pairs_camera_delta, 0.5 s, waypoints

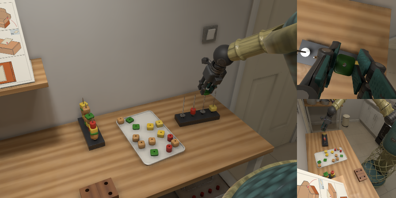R 271 -52 1234, -13 53 84, 96 -15 25, 32. Base. Camera 814, 1 -83 -55

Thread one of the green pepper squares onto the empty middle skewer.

position x=-1 y=+58 z=+39 grip=-2 | base forward=+0 left=+0 turn_left=+0.0
